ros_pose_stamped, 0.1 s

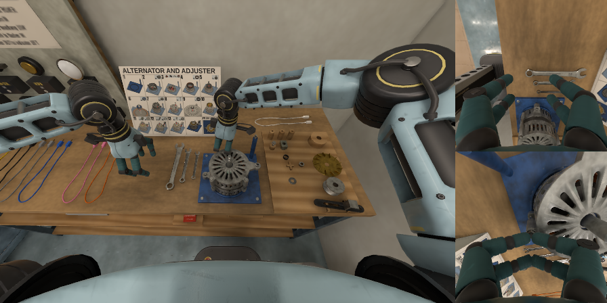R 485 13 110, 2 8 -100, -97 22 0, 0, tips 19 -8 109, 19 8 108, -19 6 108, -19 -5 108. L 379 260 164, 1 0 -100, 100 0 1, 55, tips 19 35 132, 19 -36 131, -19 -35 131, -19 35 131. Base. Head 0 54. Camera 126 1 578, 58 0 -81, 0 -100 0
right_pose: {position: {x: 0.4853, y: 0.0131, z: 0.1096}, orientation: {x: -0.622, y: 0.782, z: 0.027, w: 0.033}}
right_gripper: {position: 0.0005}
right_thumb: {thumb_x: 0.0186, thumb_y: -0.0082, thumb_z: 0.1087}
right_index: {index_x: 0.0186, index_y: 0.0085, index_z: 0.1083}
right_middle: {middle_x: -0.0186, middle_y: 0.0064, middle_z: 0.1075}
right_ring: {ring_x: -0.0186, ring_y: -0.0051, ring_z: 0.1077}
left_pose: {position: {x: 0.3788, y: 0.2598, z: 0.1636}, orientation: {x: 0.709, y: 0.706, z: 0.002, w: 0.002}}
left_gripper: {position: 0.0548}
left_thumb: {thumb_x: 0.0187, thumb_y: 0.0355, thumb_z: 0.1315}
left_index: {index_x: 0.0186, index_y: -0.0356, index_z: 0.1313}
left_middle: {middle_x: -0.0186, middle_y: -0.0352, middle_z: 0.1311}
left_ring: {ring_x: -0.0186, ring_y: 0.0346, ring_z: 0.1311}
base: {forward: 0.0000, left: 0.0000, turn_left: 0.000}
head: {pan: 0.001, tilt: 0.950}

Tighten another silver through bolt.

right_pose: {position: {x: 0.4922, y: 0.0101, z: 0.1080}, orientation: {x: -0.450, y: 0.892, z: 0.022, w: 0.038}}
right_gripper: {position: 0.0000}
right_thumb: {thumb_x: 0.0186, thumb_y: -0.0027, thumb_z: 0.1051}
right_index: {index_x: 0.0186, index_y: 0.0000, index_z: 0.1028}
right_middle: {middle_x: -0.0186, middle_y: -0.0001, middle_z: 0.1031}
right_ring: {ring_x: -0.0186, ring_y: 0.0006, ring_z: 0.1033}
left_pose: {position: {x: 0.3791, y: 0.2599, z: 0.1636}, orientation: {x: 0.708, y: 0.706, z: 0.002, w: 0.002}}
left_gripper: {position: 0.0546}
left_thumb: {thumb_x: 0.0187, thumb_y: 0.0361, thumb_z: 0.1314}
left_index: {index_x: 0.0186, index_y: -0.0355, index_z: 0.1314}
left_middle: {middle_x: -0.0186, middle_y: -0.0351, middle_z: 0.1313}
left_ring: {ring_x: -0.0186, ring_y: 0.0343, ring_z: 0.1312}
base: {forward: -0.0001, left: 0.0002, turn_left: 0.000}
head: {pan: 0.000, tilt: 0.950}
